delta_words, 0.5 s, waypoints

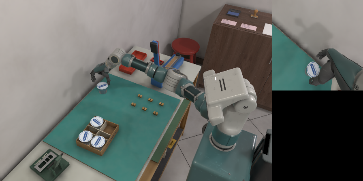R -191 933 1046, -1 100 -1, -94 -1 35, 80, tips 15 -1 125, 23 94 125, 6 94 125, -10 40 66, -22 39 60. Base. Camera 1838, 1 69 72, 100 -1 0

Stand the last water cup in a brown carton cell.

R away 12 cw 4 tipright 1 close 1t500500500i500500500m500499500r500500500l500500500 B500500500
